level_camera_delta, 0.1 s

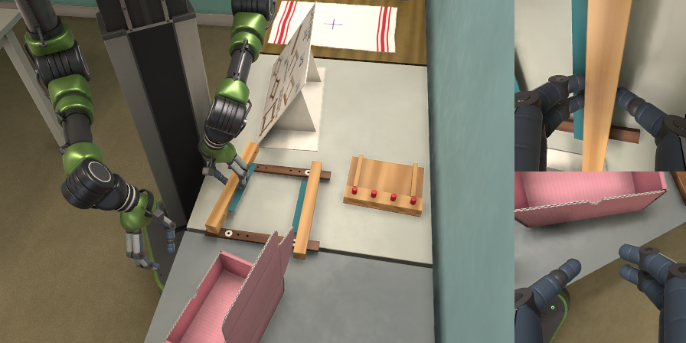R -268 875 517, 26 87 -43, -56 -23 -80, 38, tips 0 -28 145, 12 27 146, -12 27 146. L -124 938 770, 25 96 -10, -91 27 33, 25, tips 0 22 145, 12 -20 146, -12 -20 147. Base. Camera 1008, -5 76 65, 100 6 0

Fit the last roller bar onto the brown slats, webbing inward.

R500500500500500500501t500500500i500500500m500500500 L438510505499488496485t500485495i500511496m500513496 B500500500
